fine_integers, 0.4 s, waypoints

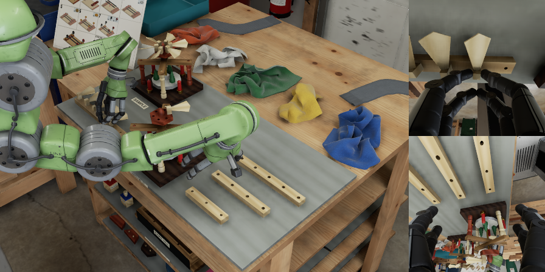R 454 -318 1023, 13 48 -87, -97 26 0, 124, tips 19 -70 147, 18 70 147, -18 70 146, -18 -70 146. L 422 145 922, -39 0 -92, -2 -100 0, 11, tips 18 13 147, 18 -14 147, -18 -7 147, -18 7 147. Base. Camera -177 -999 1885, 51 57 -64, 73 -68 -2
45380,-31812,102252,-16395,21401,4393,12435,1857,-7045,14672,1842,6990,14655,-1842,7037,14624,-1842,-6993,14647,42215,14516,92165,30765,-253,-6275,1069,1838,1263,14661,1842,-1406,14664,-1842,-716,14713,-1842,654,14725,0,0,0

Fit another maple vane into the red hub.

45367,-31818,102261,-16395,21400,4393,12510,1864,-7063,14665,1842,6981,14641,-1842,6999,14605,-1842,-6993,14631,42217,14506,92347,30765,-251,-6272,0,1838,-1434,13119,1842,2429,12318,-1842,2774,12211,-1842,-2859,12139,9,1,1
